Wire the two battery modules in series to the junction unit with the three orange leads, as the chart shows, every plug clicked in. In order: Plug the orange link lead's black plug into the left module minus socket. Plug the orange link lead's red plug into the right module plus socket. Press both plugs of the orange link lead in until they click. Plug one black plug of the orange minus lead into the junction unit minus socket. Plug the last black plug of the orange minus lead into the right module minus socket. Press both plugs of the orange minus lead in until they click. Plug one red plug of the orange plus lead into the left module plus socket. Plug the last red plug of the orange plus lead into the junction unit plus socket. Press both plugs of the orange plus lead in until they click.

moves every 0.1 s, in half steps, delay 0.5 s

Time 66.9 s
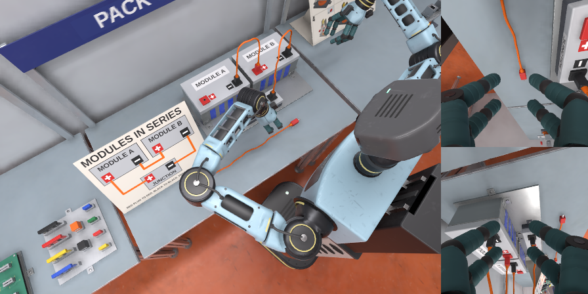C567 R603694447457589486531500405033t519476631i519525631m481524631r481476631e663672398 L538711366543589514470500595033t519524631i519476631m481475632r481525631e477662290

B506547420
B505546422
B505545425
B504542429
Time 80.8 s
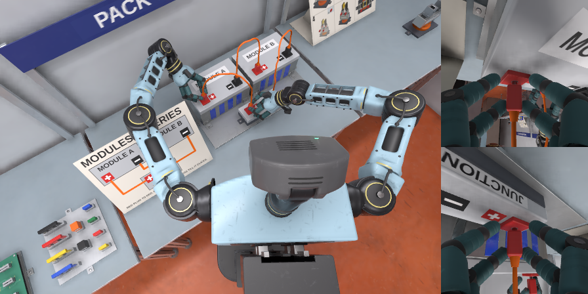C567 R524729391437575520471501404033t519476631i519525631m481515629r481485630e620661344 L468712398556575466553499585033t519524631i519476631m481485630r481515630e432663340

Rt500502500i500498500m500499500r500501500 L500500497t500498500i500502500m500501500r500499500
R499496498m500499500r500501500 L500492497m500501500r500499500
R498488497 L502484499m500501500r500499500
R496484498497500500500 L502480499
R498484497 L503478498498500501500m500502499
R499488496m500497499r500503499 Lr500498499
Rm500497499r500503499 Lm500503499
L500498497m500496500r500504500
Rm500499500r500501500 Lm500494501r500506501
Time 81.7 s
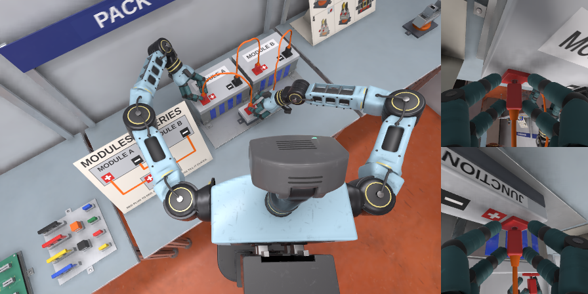C567 R523729392437575520471501404029t519477631i519523631m481517630r481483630e620661344 L468711398556576466553499585029t519523631i519477631m481483631r481517630e432663340

hold
Rm500501500 Lm500512499r500488499
Lm500520492r500481492
Lm500519492r500481492
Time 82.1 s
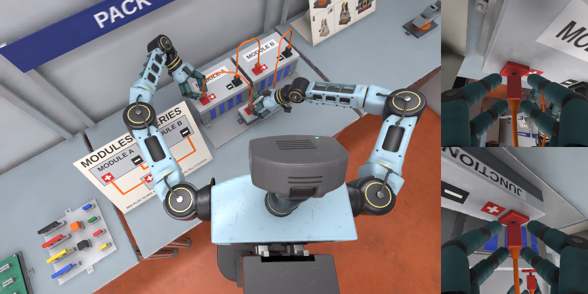C567 R523726391437576519471499404029t519478631i519523631m481515629r481485630e620660344 L468709398555576465553500585029t519523631i519477631m481484630r481515630e433662340

Lm500519491r500481491
Lm500518490r500482490
Lr500482490
Rr500499500 Lm500518490
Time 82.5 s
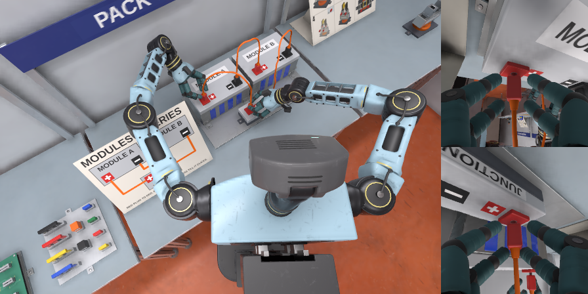C567 R523727391437576519471499404029t519478631i519523631m481515629r481486630e620660344 L468709398555576465553500585029t519523631i519477631m481481631r481518631e433662340

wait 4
Rm500501500r500499500
Rm500505501r500495501 L501498494
Ri500499500r500494501
Rm500505501
Rm500503501
Rm500502501r500498501
hold
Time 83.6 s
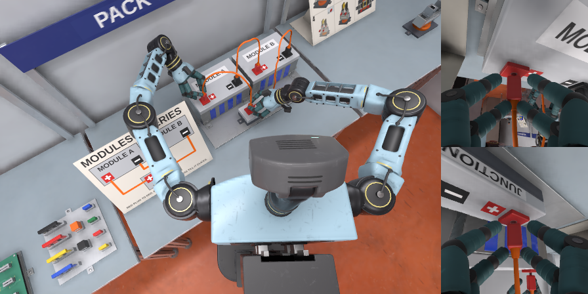C567 R523727391437576519471499404029t519478631i519523631m481516629r481485630e620660344 L468709398555576465553500585029t519523631i519477631m481489629r481510628e433662340

Rm500497500r500503500
Rm500484496r500517496
Rm500480493r500520493
Rm500481492r500519492
R500500497m500481491r500519491
Rm500482490r500519490
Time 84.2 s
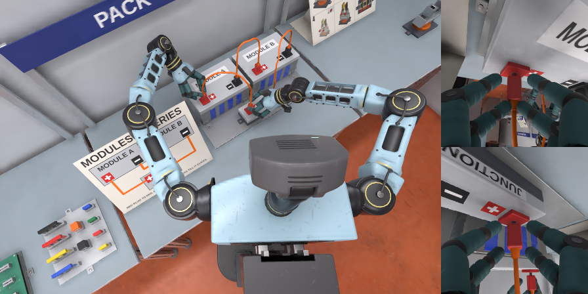C567 R523727391437576519471499404028t519478631i519522631m481521631r481479631e620660344 L468709398555576465553500585029t519523631i519477631m481489629r481510628e432662340

hold
hold
Rm500482491
hold
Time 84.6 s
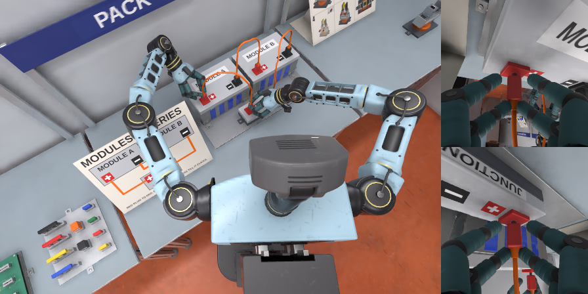C567 R523727391437576519471499404028t519478631i519522631m481512629r481489629e620660344 L468709398555576465553500585029t519523631i519477631m481489629r481510628e432662340

hold
R500502497 L500500497
R499506498 L500504497
R499512498 L502510496
R499516498 L502514496
R499516498
L500512500500500500500
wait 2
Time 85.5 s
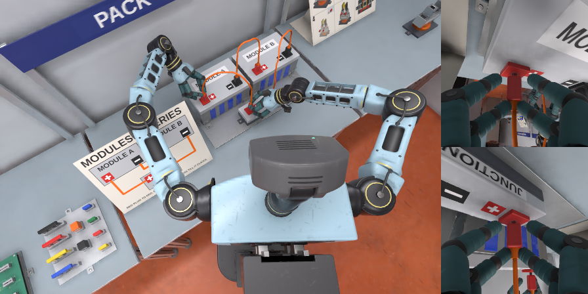C567 R523727391437575519471500404028t519478631i519522631m481511628r481489629e620660344 L468709398556576465553500585029t519523631i519477631m481489629r481510628e433662340

hold
R497518500 L500514500
R497522500 L497518500
R497526500 L497524500
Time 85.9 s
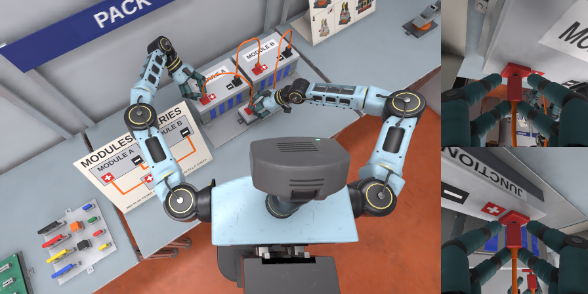C567 R523727391436575520471500404028t519478631i519522631m481510628r481490628e620661344 L468709398556575465553499585029t519523631i519477631m481489628r481510628e433663340

R499528498 L498528501
R499528498
hold
R499514498 L498510501
R500506497 L497504502
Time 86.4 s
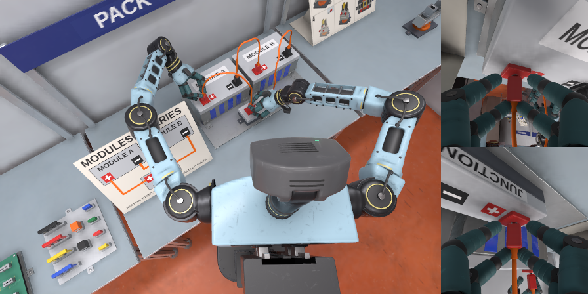C567 R523727392436574520471500404028t519478631i519522631m481510628r481490628e620661345 L468710397557575466553499585029t519523631i519477631m481489628r481510627e433663341

R502498499498500497500 L497496502
R503492498 L496490501
L497490500
R500492497
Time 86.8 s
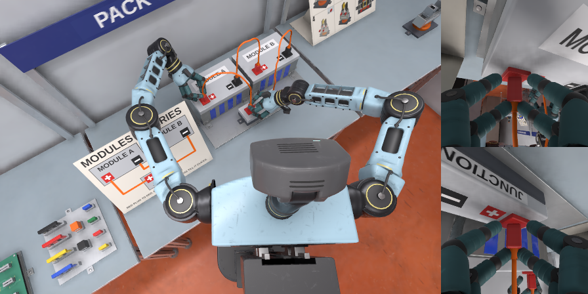C567 R522729392436574520471500404028t519478631i519522631m481510628r481489628e619662345 L468711398557575466553499585029t519523631i519477631m481490627r481511627e434664341

hold
Lm500519490
hold
hold
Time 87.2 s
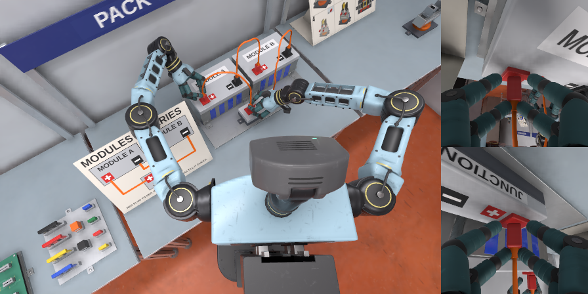C567 R523728392437575519471500404028t519478631i519522631m481511628r481489628e620661344 L468711398556575465553500585029t519523631i519477631m481489628r481510628e434663341

hold
R501494494
R501492494
hold
R502492496
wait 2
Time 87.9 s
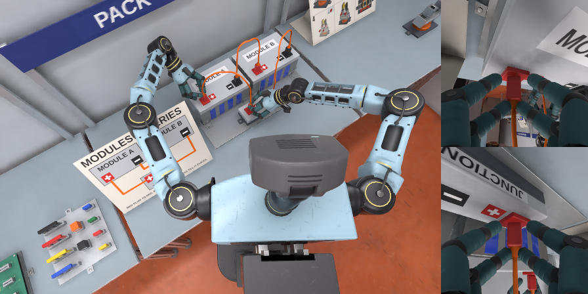C567 R523728392437576519471500404028t519478631i519522631m481511629r481490628e620660344 L468710398555576465553500585029t519523631i519477631m481489628r481510628e433663340

hold
R504494495t500498500i500502500m500516503r500484503 L498492497t500502500i500498500m500485503r500517504
R504492495m500518503r500481503 L496492498m500482503r500520504
R505494494i500502500m500520503r500478503 L496490498m500480503r500522504
R508496494m500509501r500491501 L494492499m500491501r500509501
R520486493m500500499r500501500 L483480508m500500501r500499500
R532470486 L472460516501498502500m500504500
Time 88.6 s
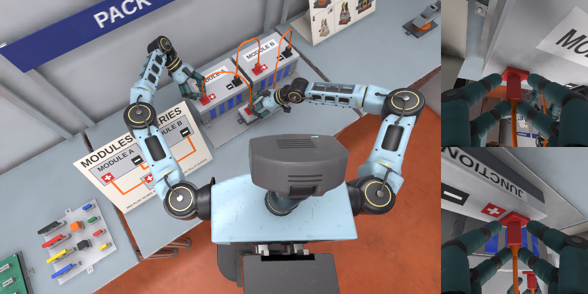C567 R523727392437576519471500404028t519478631i519522631m481511629r481490628e620660344 L468710398555576465553500585029t519523631i519477631m481489628r481510628e433663340

R550444470499500496500m500497500 L472420513502492503500
R561424451497500492500m500498500 L478382504504484505500
R567412429495500486500 L492356489503476508500
R563414412494500482500e553454437 L505346476504468509500
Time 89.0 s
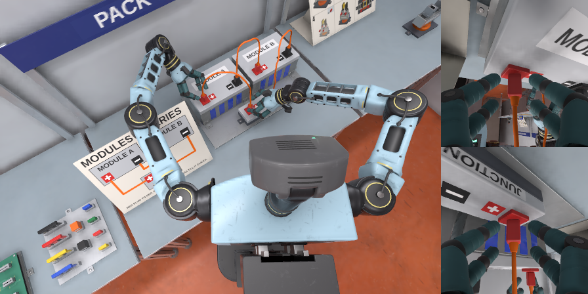C567 R524726391437575519471500404032t519476631i519524631m481528632r481471631e621660344 L466709399556575465553500585033t519524631i519476631m481472631r481529632e433662341

R560428404491498479500e546458438 L518344464504458512500
R558444405490498477500 L524350456505448514500e443426432
R551464421491498482500 L531368451504440515500
R540476440493498485500 L534390452502436516500
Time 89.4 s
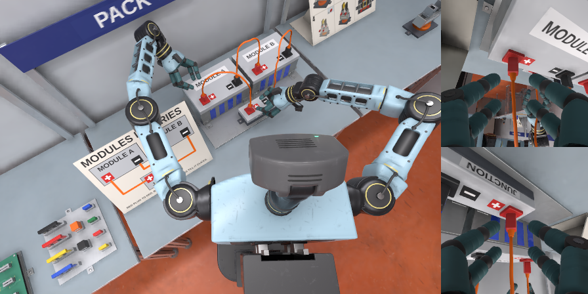C567 R533716386439577519470500405032t519476631i519524631m481525631r481475631e629656338 L461693402556577470547500588033t519524631i519476631m481475631r481525631e436657342

R523488465 L530422457501444514500
R509496483 L523448467498458511500
R502502496498500497500 L514474482498476507500
hold
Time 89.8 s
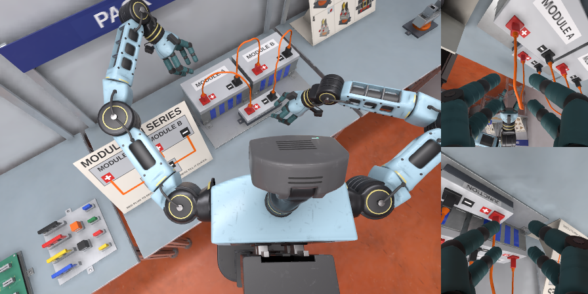C567 R544703369449585516470500405032t519476631i519524631m481525631r481476631e639648326 L464666396555583489521499598033t519524631i519476631m481475631r481525631e426644331

R500500497 L502498496
hold
hold
hold
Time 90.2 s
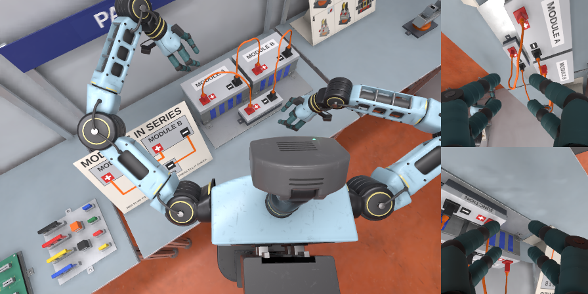C567 R549701363453587514471500404032t519476631i519524631m481525631r481476631e642648320 L469652390548587506488499599033t519524631i519476631m481475631r481525631e420636321

hold
R500502500
R500504500 L500500500
hold
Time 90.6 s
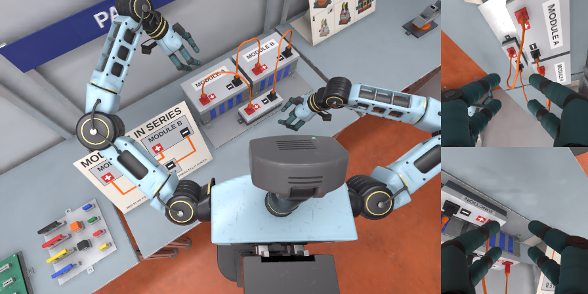C567 R549701363454588514470500404032t519476631i519524631m481525631r481476631e642648321 L470651390547588507486500599033t519524631i519476631m481475631r481525631e420635320

hold
hold
hold
hold
hold
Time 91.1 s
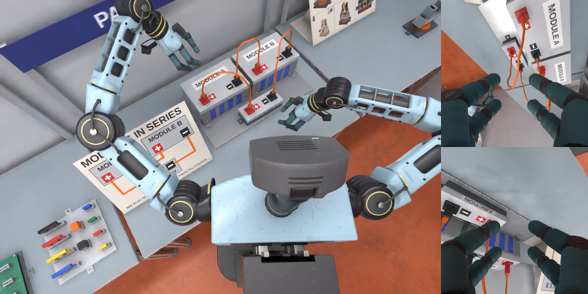C567 R549701364454588514470500404032t519476631i519524631m481525631r481476631e642648321 L470651390547588507486500599033t519524631i519476631m481475631r481525631e420635320

hold
hold
hold
hold
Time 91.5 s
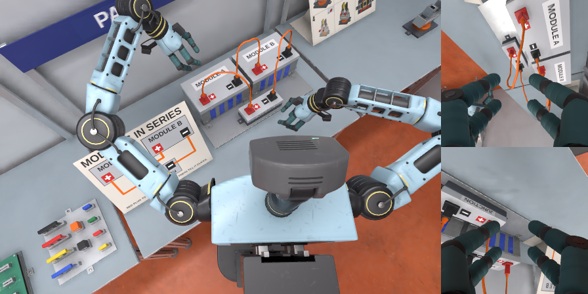C567 R549702364454588514470500404032t519476631i519524631m481525631r481476631e642648321 L470651390547588507486500599033t519524631i519476631m481475631r481525631e420635320

hold
hold
hold
hold
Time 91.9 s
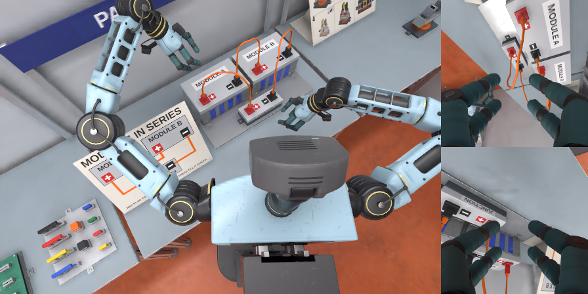C567 R549702364454588514470500404032t519476631i519524631m481525631r481476631e642648321 L470651390547588507486500599033t519524631i519476631m481475631r481525631e420635320

done
